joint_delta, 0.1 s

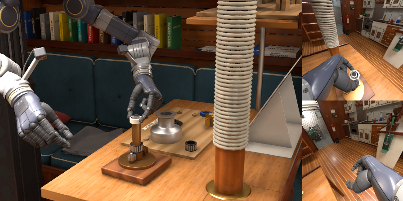R joints 96 75 -99 100 40 -35 101, 519 -468 1083, 61 36 -71, 50 -87 -1, 20, tips 15 23 124, 15 71 125, 6 43 74, -10 41 66, -21 39 59. L joints 17 60 -83 82 48 -43 66, 517 -136 1032, -16 -58 -80, -97 26 0, 18, tips 15 -23 124, 15 -68 125, 7 -45 63, -10 -42 56, -22 -42 51. Torso joints 701. Base. Camera 1083 -1165 1440, -43 85 -29, 89 45 -1

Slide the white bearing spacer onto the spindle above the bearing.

R500498499499498501500499t500500500i500500500m500500501r500500500l500500500 L501486485484490524497485t501483496i502516496m500500500r499501501l500500500 T501 B500500500
